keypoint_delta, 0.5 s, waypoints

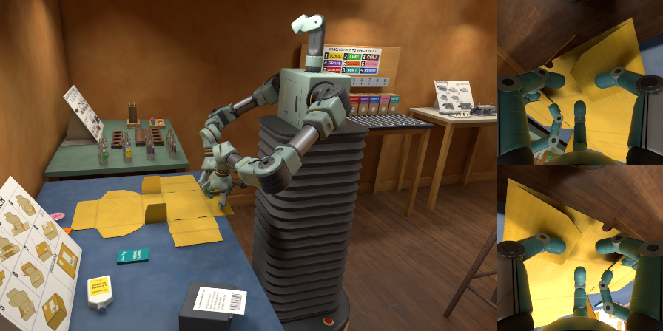R -117 632 1364, 10 94 -33, 28 -34 -90, 44, tips 0 -29 132, 26 15 132, -26 15 132. L -90 630 1281, -10 94 33, 28 35 -90, 44, tips 0 30 132, 26 -15 133, -26 -15 132. Base. Camera 660, 2 35 94, 100 -5 0

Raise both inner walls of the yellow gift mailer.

R475435557489502532493515519t500499501i500500501m500500501 L510435439510503466507516479t500500500i500500500m500500500 B500500500
